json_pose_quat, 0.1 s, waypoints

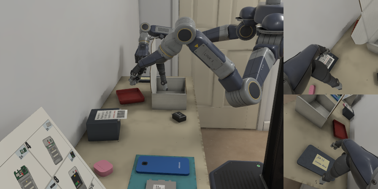R 642 -150 923, 0 1 -100, 6 100 1, 96, tips 15 -12 123, 23 106 124, 6 106 125, -10 40 66, -22 39 60. L 554 425 1031, 8 -3 -100, -94 34 -9, 96, tips 15 12 123, 21 -106 124, 4 -106 125, -13 -107 122, -28 -104 102. Base. Camera 456 1307 1343, 14 -92 -37, -99 -13 -4
{"right": {"position": [0.642, -0.150, 0.923], "rotation": [0.002, -0.028, -1.000, -0.004], "gripper": 0.096, "thumb": [0.015, -0.012, 0.123], "index": [0.023, 0.106, 0.124], "middle": [0.006, 0.106, 0.125], "ring": [-0.010, 0.040, 0.066], "little": [-0.022, 0.039, 0.060]}, "left": {"position": [0.554, 0.425, 1.031], "rotation": [0.025, -0.574, 0.818, -0.037], "gripper": 0.096, "thumb": [0.015, 0.012, 0.123], "index": [0.021, -0.106, 0.124], "middle": [0.004, -0.106, 0.125], "ring": [-0.013, -0.107, 0.122], "little": [-0.028, -0.104, 0.102]}, "base": [0.000, 0.000, 0.000]}

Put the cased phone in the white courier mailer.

{"right": {"position": [0.643, -0.148, 0.904], "rotation": [-0.001, -0.032, -0.999, -0.005], "middle": [0.005, 0.106, 0.125], "ring": [-0.010, 0.041, 0.067], "little": [-0.021, 0.039, 0.060]}, "left": {"position": [0.555, 0.425, 1.030], "rotation": [0.022, -0.578, 0.815, -0.034]}, "base": [0.001, 0.000, 0.001]}
